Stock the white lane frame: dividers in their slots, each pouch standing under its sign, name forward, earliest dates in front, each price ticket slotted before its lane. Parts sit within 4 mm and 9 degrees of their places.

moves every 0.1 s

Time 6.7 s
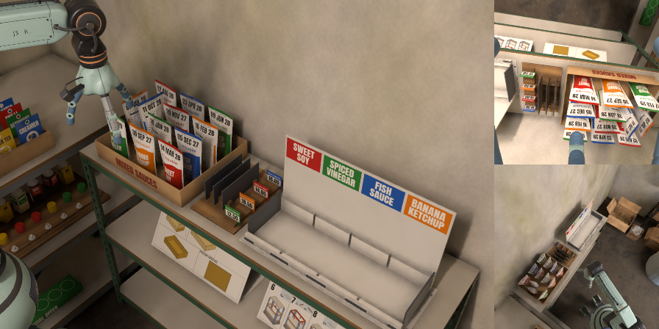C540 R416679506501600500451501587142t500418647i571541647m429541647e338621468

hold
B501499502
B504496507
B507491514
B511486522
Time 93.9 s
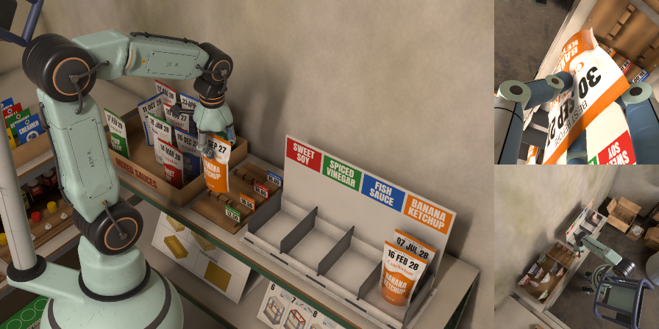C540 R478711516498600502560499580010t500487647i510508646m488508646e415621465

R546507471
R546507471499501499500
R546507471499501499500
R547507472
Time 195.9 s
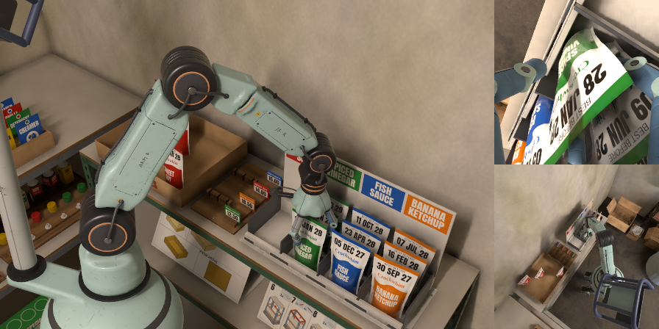C540 R535752488498600498565503576064t500460646i535520647m465520647e469636480

R499481501
R499470502
R495466507
R488469518
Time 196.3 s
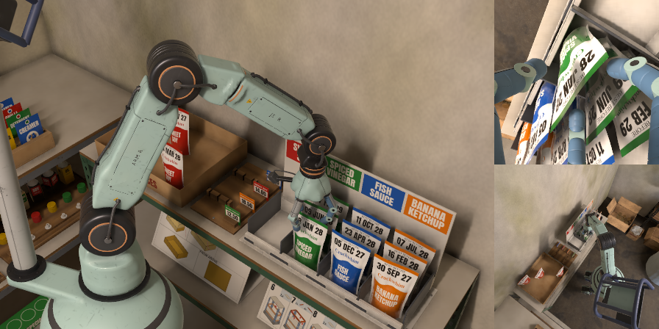C540 R533739490499600498565503576064t500460646i535520647m465520647e462632480

R480474529
R474483538
R470490543501500500500
R469496544
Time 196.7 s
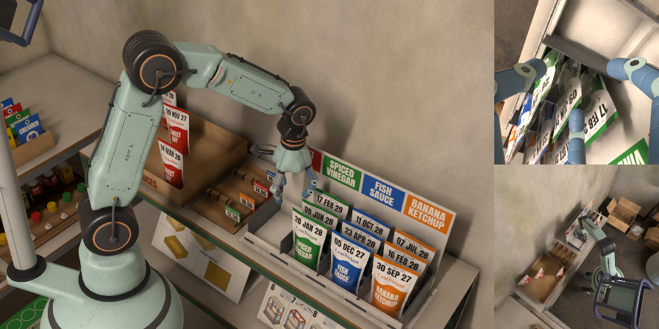C540 R522733507499600498565502576064t500460646i535520647m465520647e452629482

R468498544502500500500
R468499544
R468499545502500500500
R469499545503501500500
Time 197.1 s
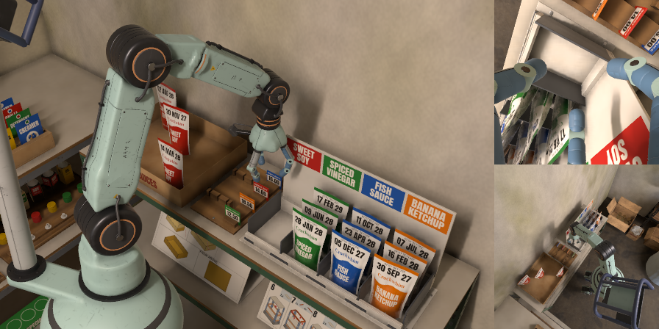C540 R508732527500600500565500576064t500460646i535520647m465520647e445627486

R469499545503501500500
R468499545503500500500
R468499545503500500500
R469499544503500500500
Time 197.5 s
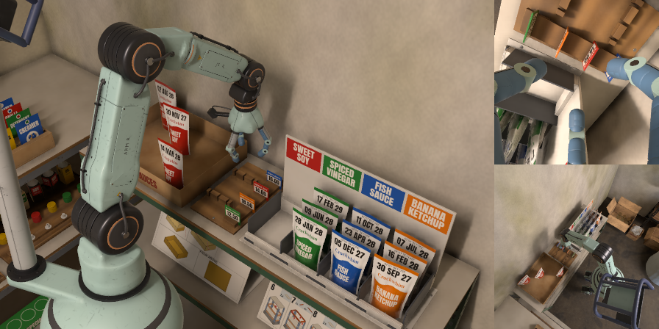C540 R494731547501600504566497575064t500460646i535520647m465520647e441627489

R469499544503500500500
R469500545
R469500545503500500500
R469499544503501500500
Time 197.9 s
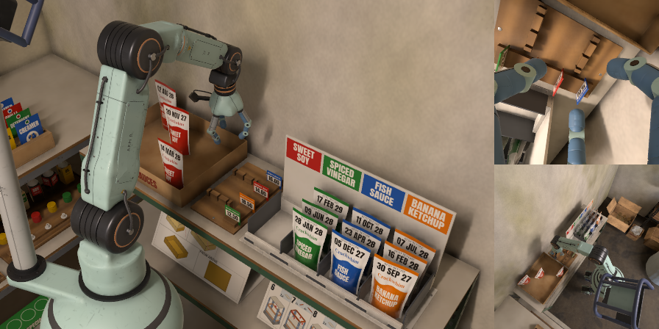C540 R481731567502600507566494575064t500460646i535520647m465520647e439629496

R468499544503501500500
R468499545503500500500
R469499544503500500500
R469499545
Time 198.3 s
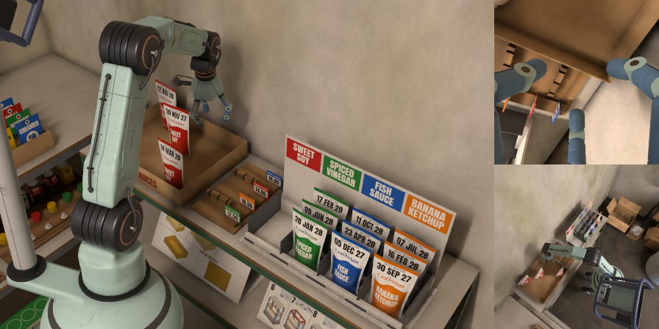C540 R467730587502599510566491574064t500460646i535520647m465520647e437633505

R469499545503500500500
R469500544503500499500
R469499544503500499500
R469499544
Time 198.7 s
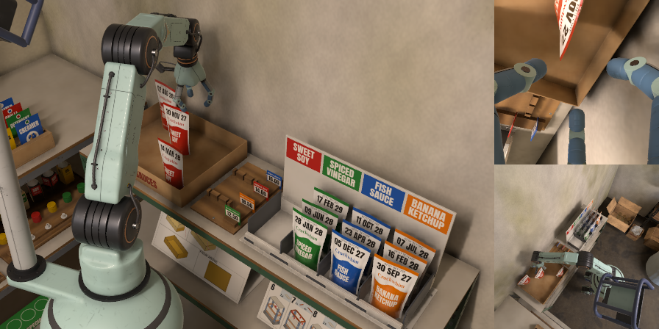C540 R453730606503599513566488574064t500460646i535520647m465520647e434640516

R469500544503500500500
R469500545
R468499545502500500500
R468499545502500500500
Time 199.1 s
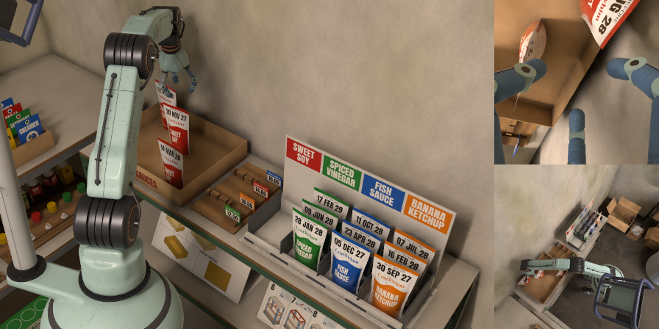C540 R440729626504599515567486573064t500460646i535520647m465520647e430651530

R470501543
R473505539
R479508531
R487511519
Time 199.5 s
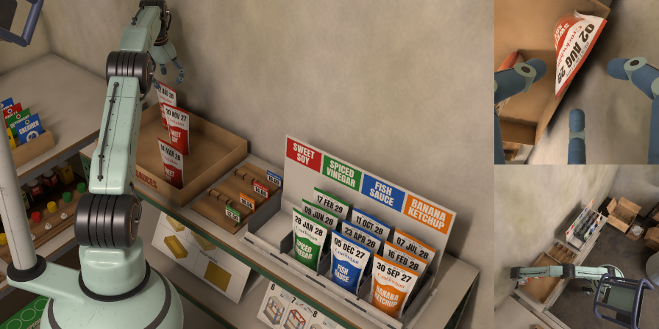C540 R429732641504599516567486573064t500460646i535520647m465520647e425670544

R495510509
R499505503
R500501500501500500500
R500500500
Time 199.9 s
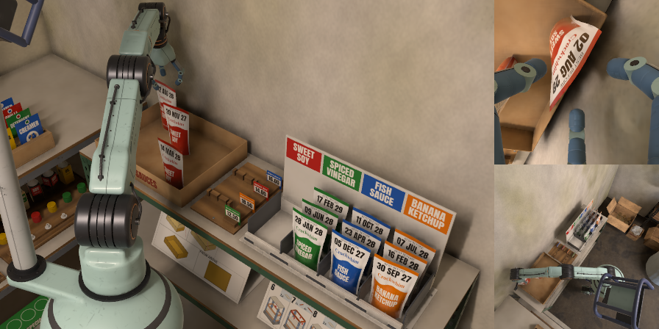C540 R429734643504599517567485573064t500460646i535520647m465520647e424674545

hold
hold
R500505500t500505500i495497500m504497500
R500511500501500499500
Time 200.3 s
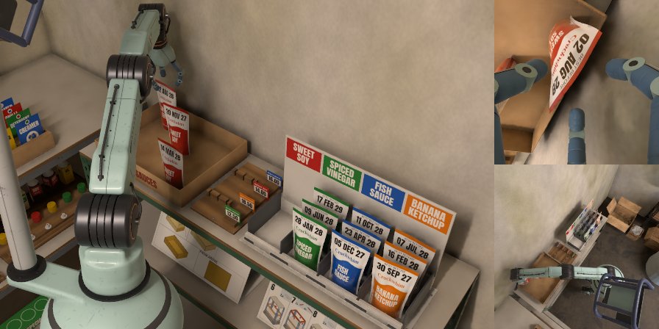C540 R429736643504598517567485573059t500463646i533519647m467519647e424673545

R500520501502501499500t500505500i495497500m504497500
R500527501t500505500i495497500m505497500
R500530500t500505500i495497500m505497500
R500530500t500505500i495497500m505497500
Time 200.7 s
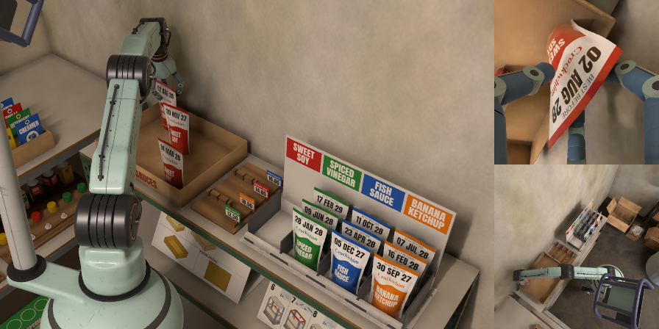C540 R428747643505598518567483572046t500469646i527516647m473516647e424674545

R500523500t500505500i495497500m505497500
R500514500t500504500i495497500m505497500
R500507500t500504500i495497500m505497500
Rt500504501i495497500m505497500
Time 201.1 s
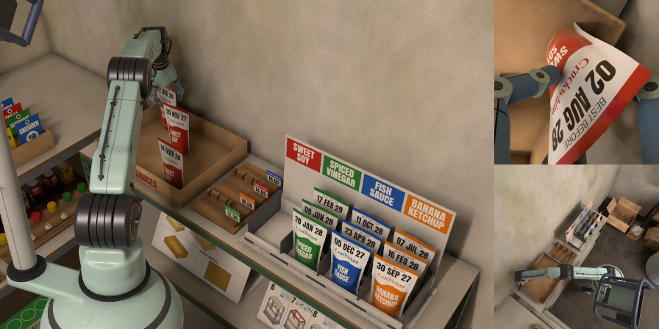C540 R428753643505598518567483572034t500474646i521512647m478512647e424675546

Rt500504501i495497500m505497500
Rt500505500i495497500m505497500
Rt500507499i494496499m506497499
Rt500507499i494496499m506497499
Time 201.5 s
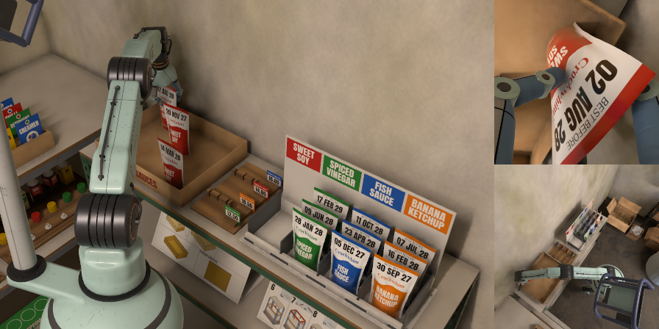C540 R428753643505598519567483572025t500479647i517510648m482510647e424675546

Rt500507499i494496499m506497499
Rt500507499i494496499m506496499
Rt500502499i493496499m506496499
Ri493495499m504497499
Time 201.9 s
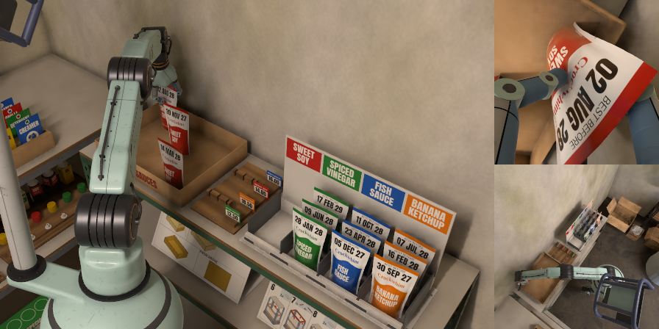C540 R428753643505598519567483572020t500480648i513508648m484509648e424675546

Ri493495499m502499499
Ri493495498
Ri492495498
Ri495497498m505498498
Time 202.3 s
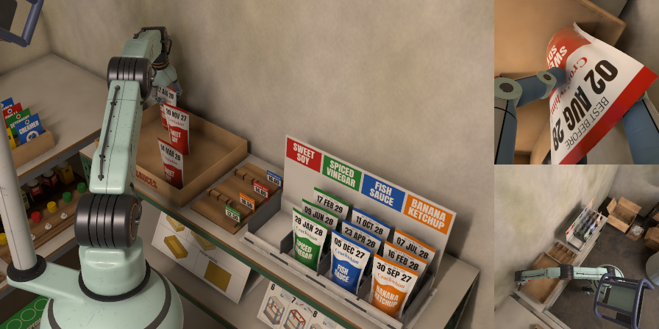C540 R428753643505598519567483572018t500479648i509506649m483510648e424675546

Rt500507497i492495495m509495496
Rt500509496i490493493m511494494
Rm510494495
R500496500i492494495
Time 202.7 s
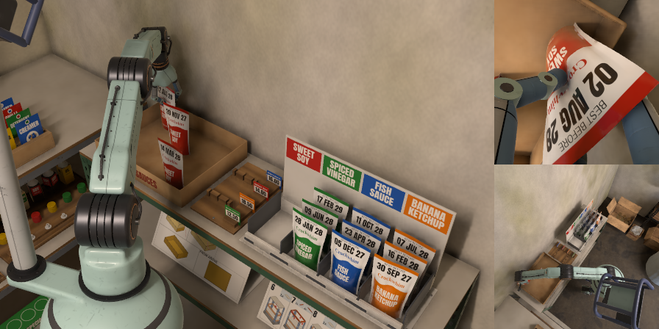C540 R428753643505598518567483572011t500481647i508505647m488506646e424676546

R500489500m506497497
R500478500
R501465498
R503455496
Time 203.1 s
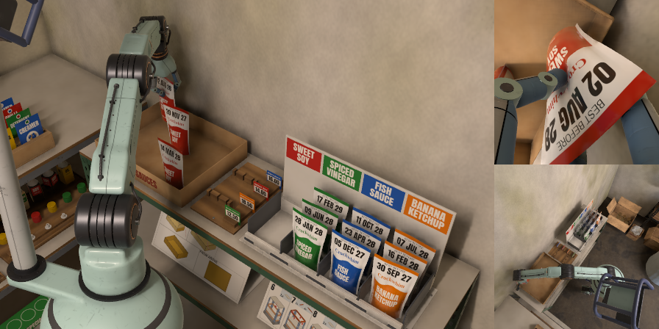C540 R429742643505598519567483572011t500481647i508504647m488506646e424673545

R505449492
R508448488
R512451484
R516456479
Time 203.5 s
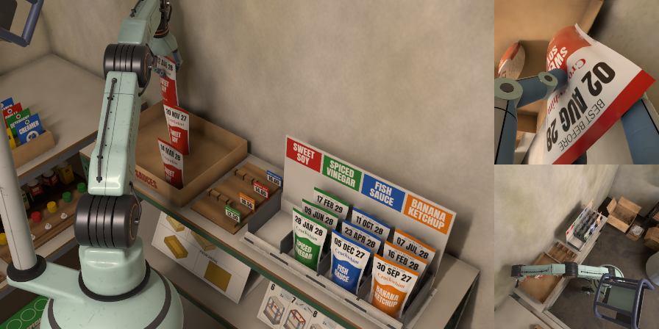C540 R433720637505598519567483572011t500481647i508504647m488506646e425663540

R519461472
R522466467
R526472463
R528478460
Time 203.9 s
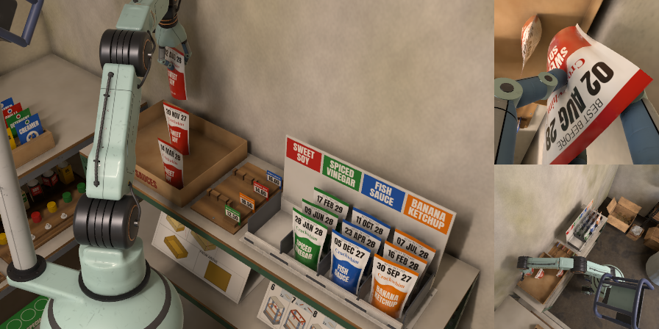C540 R443707622505598519567483572011t500481647i508504647m488506645e429647526

R529485457499499500500
R530490456
R530494456499499500500
R531498456
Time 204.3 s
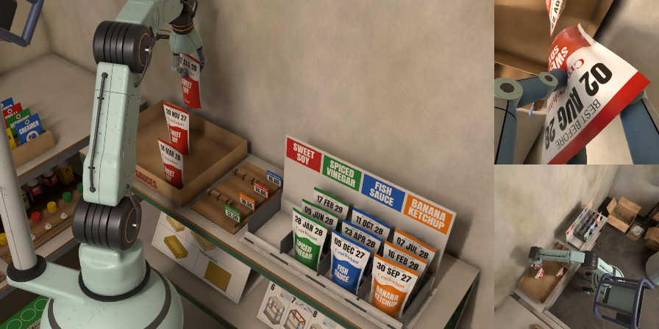C540 R456703603504598519566483573011t500481647i508504647m488506645e432635509

R531501456498499500500
R531502456
R531503457
R531503456499499500500
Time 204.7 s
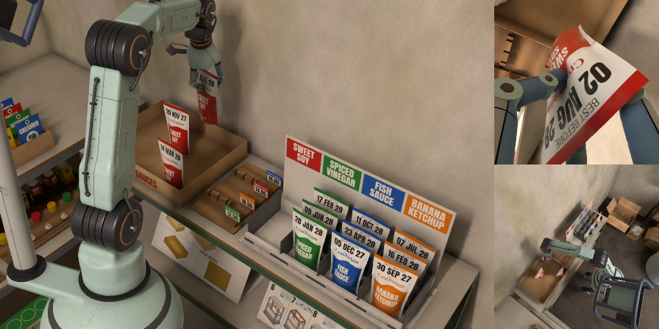C540 R469705583504598518565484574011t500482647i508504647m488506645e433628495

R532503456
R532503457499499500500
R533503458
R534503458498499500500
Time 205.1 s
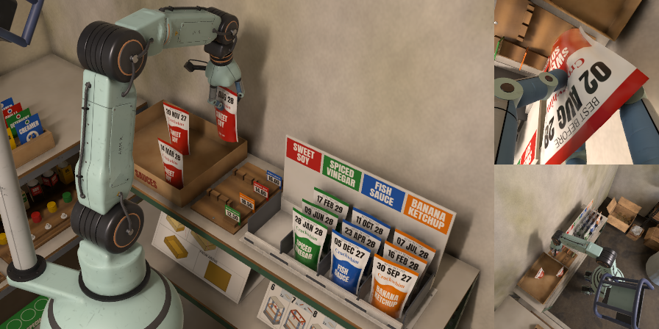C540 R484707564503598517564485575011t500482647i508504647m488506645e433625486

R535503458
R535503460
R536504461499499500500
R538504462
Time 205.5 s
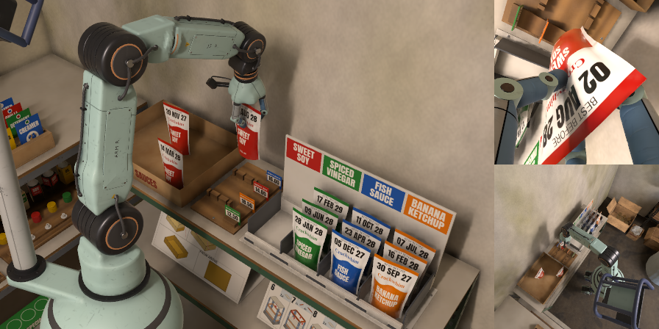C540 R499708546502599516563486577011t500482646i508505647m488505645e434624482

R539504464
R541507466499500499500
R540512469
R536520473499499499500m506498498
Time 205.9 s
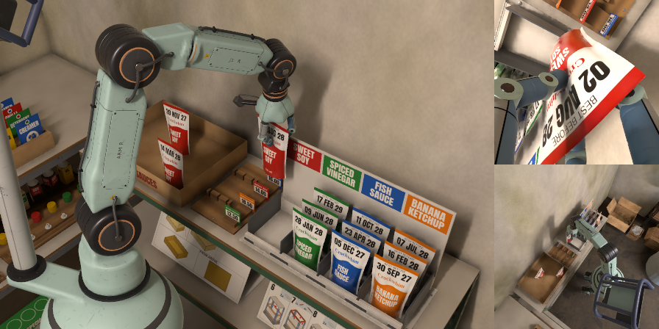C540 R516713532502599516562486577010t500482646i508505647m488505645e441625482

R531531477
R524540482499500500500
R517546487
R511548492
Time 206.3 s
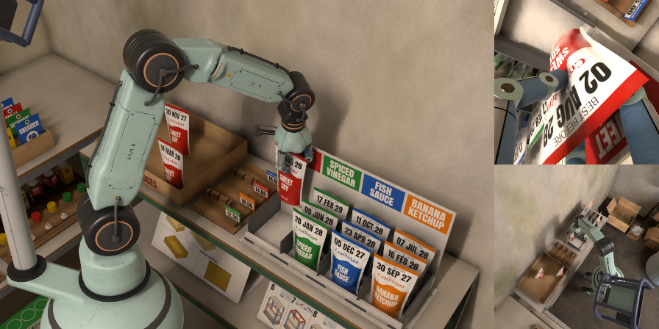C540 R526731524502599515562487578010t500482646i508505647m488505646e452629485

R506548495
R502539497
R500527499
R499515500
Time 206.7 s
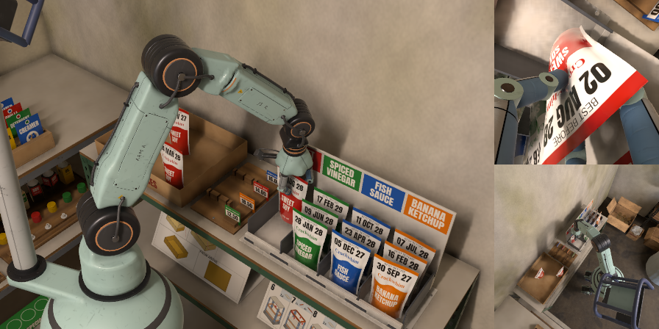C540 R527747523502599515562487578010t500482646i508505647m488505646e460634488

R500506500
hold
hold
hold
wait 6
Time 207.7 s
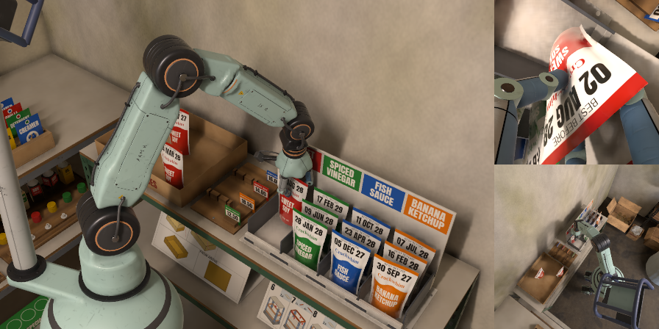C540 R527748523502599515562487577011t500482646i508505647m488505646e461634488

R501500502500499500500
R502502503500497500500
R503504503500497500500
R503506503500498500500
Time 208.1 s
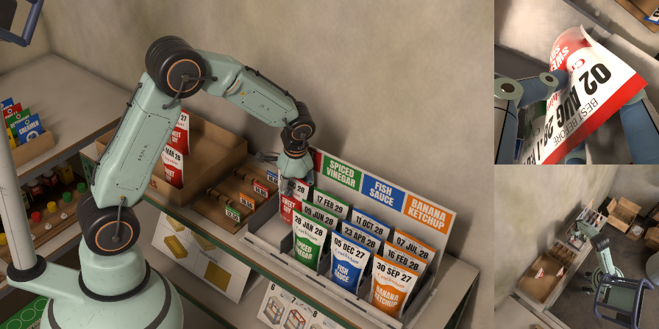C540 R528749524502599515560487579011t500482646i508505647m488505646e462635489

R501507502
R500508500
R499507499
R500505500
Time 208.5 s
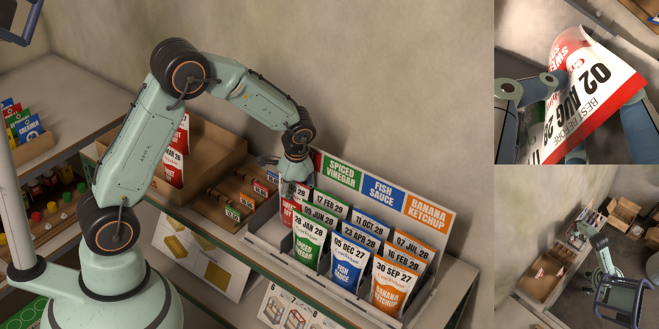C540 R528752525502599515559487580011t500482646i508505647m488505646e464637490

R500502500
hold
hold
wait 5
R500496500
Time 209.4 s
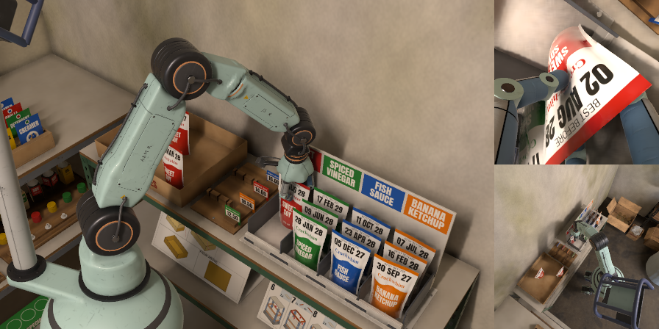C540 R528753525502599515559487580010t500483646i508505647m488505646e464637490

R500493500
R501494501500499500500
R501497502500498500500
R501500502
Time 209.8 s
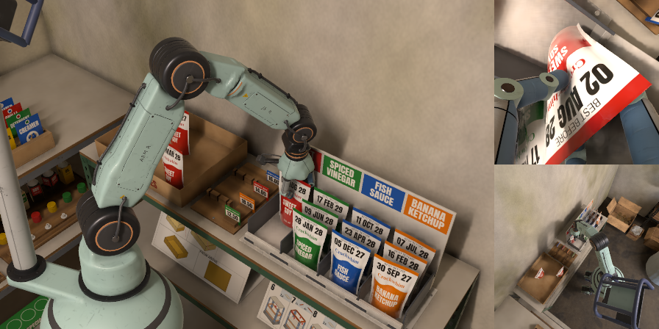C540 R528751525502599515558487581010t500483646i508505647m488505646e464636490

hold
R500501500
R500503500
R500504500
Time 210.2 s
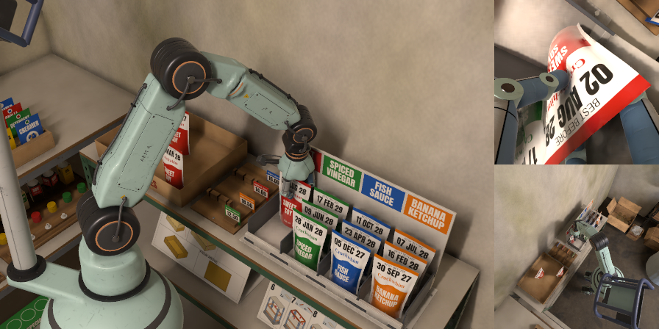C540 R529752525502599515558487581011t500483646i508505647m488505646e464637490

R500504500
hold
hold
hold
R500500500
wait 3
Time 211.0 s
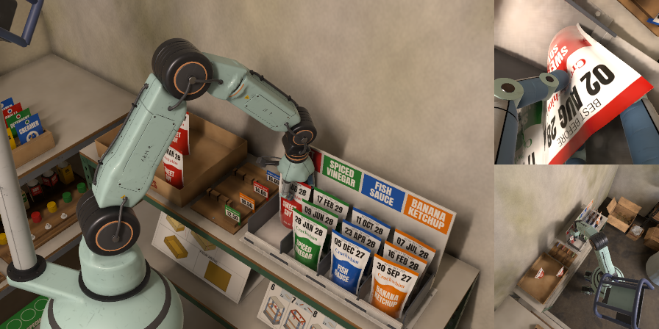C540 R529753525502599515558487581010t500483646i508505647m487505646e465637491

R500496500
R500492500
R501493501
R501497502
